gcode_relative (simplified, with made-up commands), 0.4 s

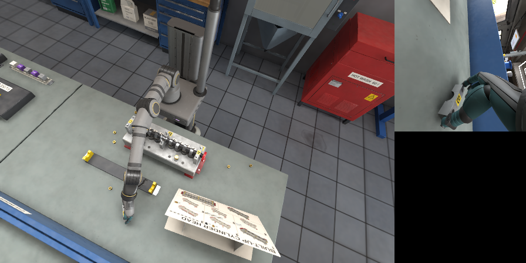R 739 134 21, 30 -36 -88, 77 64 0, 49, tips 13 -2 104, 13 82 106, 5 37 60. Base. Camera 719 383 990, -47 -11 -87, -41 91 10

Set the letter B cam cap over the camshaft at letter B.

G91 G1 X-5.0 Y-0.1 Z16.0 A0.0 B0.0 C-0.2 S33.6
M100 (thumb) 0.0 1.5 0.1
M100 (index) 0.0 -1.3 -0.6
M100 (middle) -0.4 -0.2 -3.1
